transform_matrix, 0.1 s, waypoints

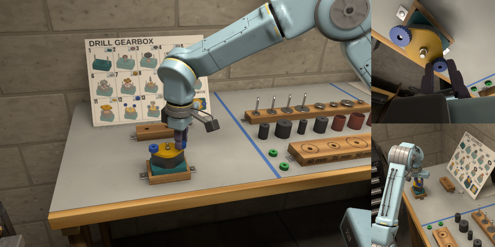R 622 -102 100, 1 0 -100, -22 -98 -1, 23. Base. Camera 505 486 506, 15 -85 -50, -98 -18 1
matrix: 0.975 -0.222 0.006 0.622 -0.222 -0.975 0.005 -0.102 0.005 -0.006 -1.000 0.100; gripper: 0.023
base: 0.000 0.000 0.000

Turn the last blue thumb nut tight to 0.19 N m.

matrix: 0.414 -0.910 0.003 0.630 -0.910 -0.414 0.002 -0.109 0.000 -0.003 -1.000 0.100; gripper: 0.000
